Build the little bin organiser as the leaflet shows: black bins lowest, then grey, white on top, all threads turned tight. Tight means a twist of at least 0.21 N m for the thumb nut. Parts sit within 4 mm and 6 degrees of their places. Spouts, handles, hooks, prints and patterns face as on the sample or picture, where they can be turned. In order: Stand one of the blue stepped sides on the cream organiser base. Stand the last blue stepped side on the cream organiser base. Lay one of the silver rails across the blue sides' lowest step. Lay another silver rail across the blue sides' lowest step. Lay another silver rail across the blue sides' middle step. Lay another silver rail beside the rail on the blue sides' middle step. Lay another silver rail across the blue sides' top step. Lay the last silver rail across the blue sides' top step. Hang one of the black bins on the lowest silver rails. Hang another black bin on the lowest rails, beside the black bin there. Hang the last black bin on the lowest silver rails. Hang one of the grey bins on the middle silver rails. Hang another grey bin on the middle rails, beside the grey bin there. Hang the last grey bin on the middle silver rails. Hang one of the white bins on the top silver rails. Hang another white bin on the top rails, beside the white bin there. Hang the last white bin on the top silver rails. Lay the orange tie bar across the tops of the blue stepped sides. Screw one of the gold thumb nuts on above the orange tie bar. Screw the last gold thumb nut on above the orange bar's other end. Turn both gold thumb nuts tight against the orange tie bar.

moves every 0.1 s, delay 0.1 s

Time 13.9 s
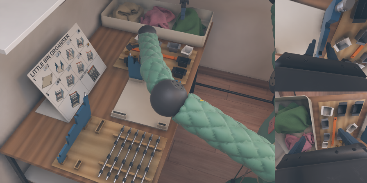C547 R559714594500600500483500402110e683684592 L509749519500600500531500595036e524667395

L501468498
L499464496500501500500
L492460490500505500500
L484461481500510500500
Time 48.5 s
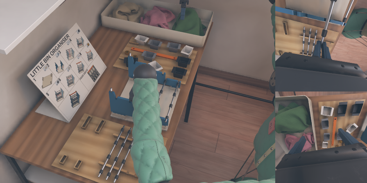C547 R559714594500600500483500402110e683685592 L506735442499600499594500467007e515667319

L519497553501499500500
L519501554
L519505553500499501500
L518510548e498505557
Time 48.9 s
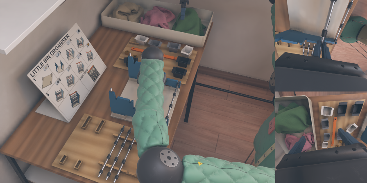C547 R559714594500600500483500402110e683685592 L514735465500600500595500468007e514666342

L516513542501499500500e499507550
L511516529501499500500
L506518517
L503516506
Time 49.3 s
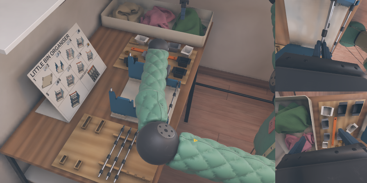C547 R559714594500600500483500402110e683684592 L519742481499600499595501469007e513668356

L502512501
L501506499
hold
hold
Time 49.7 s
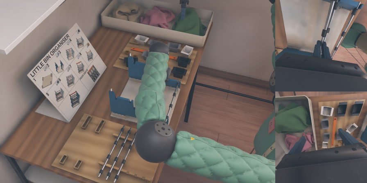C547 R559714594500600500483500402110e683685592 L519747482499600500595501469007e513670357

hold
hold
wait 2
L501505498
L501511498
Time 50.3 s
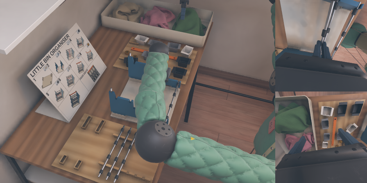C547 R559714594500600500483500402110e683685592 L519747482499600500595501469007e512670357

L501514498
L501512498501500500515
L501506499
hold
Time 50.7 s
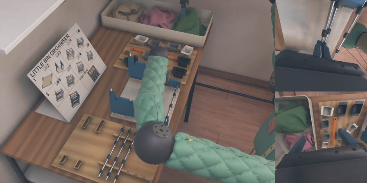C547 R559714594500600500483500402110e683685592 L519753482499600500595501469019e511673357

L501498499500500500500
hold
hold
hold
L500488499
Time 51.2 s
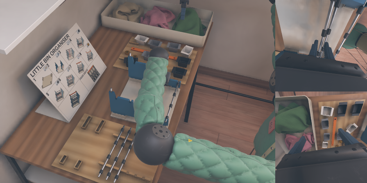C547 R559714594500600500483500402110e683685592 L519753482499600500595501469022e511673357

L499478495
L492473480
L485479463500501500500e500494468
L478486451e499498457
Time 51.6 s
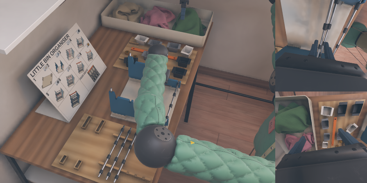C547 R559714594500600500483500402110e683685592 L516744475499600500595501469022e512669348

L477493447e499503455
L476498445500501500500e499508453
L477501445e501508454
L477503446
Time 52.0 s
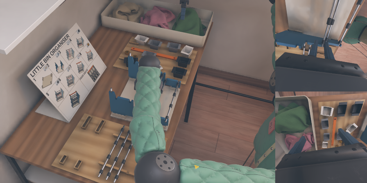C547 R559714594500600500483500402110e683685592 L506743452499600501594501467022e513670326

L478505448499501499500
L477508446
L476510446500501500500e506514458
L477513447e507515459
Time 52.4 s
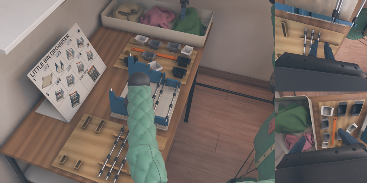C547 R559714594500600500483500402110e683685592 L496747430500600501594500466022e516675306

L479516450500501500500e507516463
L480521454e506518468
L483524460e505518475
L489524474
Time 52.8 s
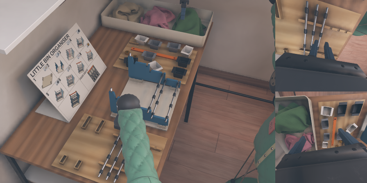C547 R559714594500600500483500402110e683685592 L488756412500600501594500465022e520681290

L495522487
L499519495
L501514498
L501506499
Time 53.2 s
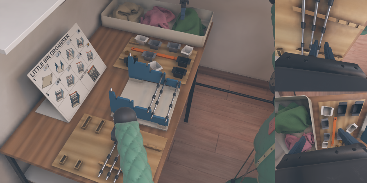C547 R559714594500600500483500402110e683685592 L486764408500600500594500465022e519686288

L501501499500501500500
hold
hold
L500507499
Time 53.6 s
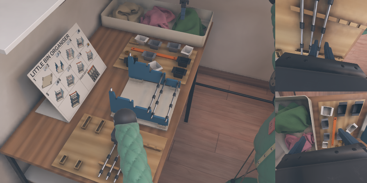C547 R559714594500600500483500402110e683685592 L487765408500600500594500465022e519686288

L499515499
L500518498
L500514499
L501507499500500501500
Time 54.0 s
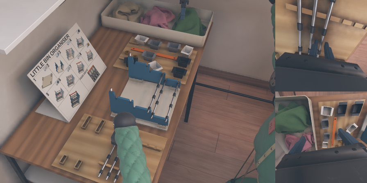C547 R559714594500600500483500402110e683685592 L486771408500600500593500465022e518690288

hold
hold
L501499498500500500478
hold
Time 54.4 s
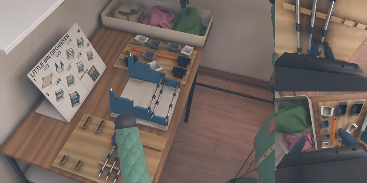C547 R559714594500600500483500402110e683685592 L486772408499600500593500464022e518690288

hold
hold
hold
hold
L500489500e499494505
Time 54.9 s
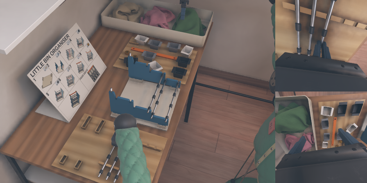C547 R559714594500600500483500402110e683685592 L486772408500600500593500465007e518690288

L501478501
L502464505
L504457510
L505453519e497479520
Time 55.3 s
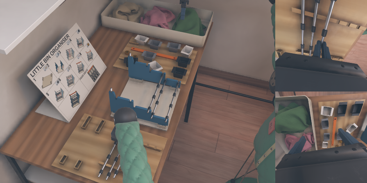C547 R559714594500600500483500402110e683685592 L487760410499600500593501464007e519684289

L507453526e496476527
L509456532500499500500
L510461535
L511463539
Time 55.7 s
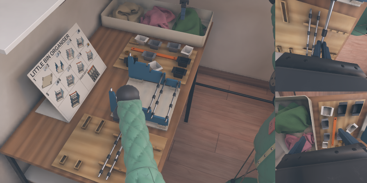C547 R559714594500600500483500402110e683685592 L490742423500600500594500465007e518674300

L511466540
L512470542500499500500e494483545
L512473544e495484547
L513476547501499500500e496487550
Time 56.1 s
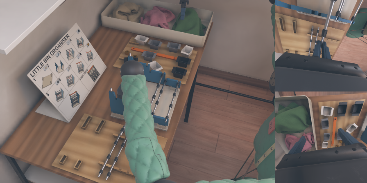C547 R559714594500600500483500402110e683685592 L494729441500600499594500466007e516666317

L513479549501499500500
L513483548
L513488550500499501500
L514497550
